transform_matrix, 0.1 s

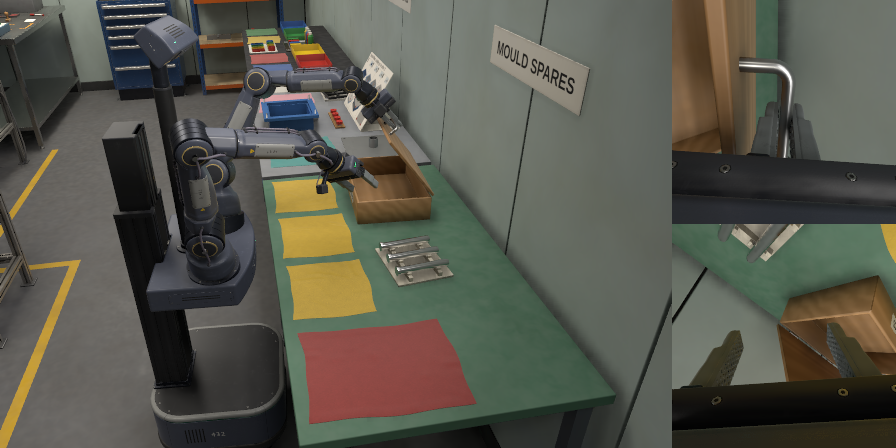R 516 -150 232, 64 30 -71, -71 59 -39, 78. L 685 203 275, 68 0 -73, 73 0 68, 10. Base. Camera 314 -1564 948, 8 86 -51, 99 -10 -2
right matrix: -0.299 -0.708 0.640 0.516 -0.751 0.588 0.300 -0.150 -0.588 -0.391 -0.708 0.232; gripper: 0.078
left matrix: 0.005 0.733 0.680 0.685 1.000 -0.003 -0.004 0.203 -0.001 0.680 -0.733 0.275; gripper: 0.010
base: 0.000 0.000 0.000

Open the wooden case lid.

right matrix: -0.155 -0.729 0.667 0.535 -0.781 0.504 0.370 -0.135 -0.606 -0.463 -0.647 0.238
left matrix: 0.002 0.731 0.682 0.689 1.000 0.000 -0.003 0.202 -0.002 0.682 -0.731 0.275; gripper: 0.007
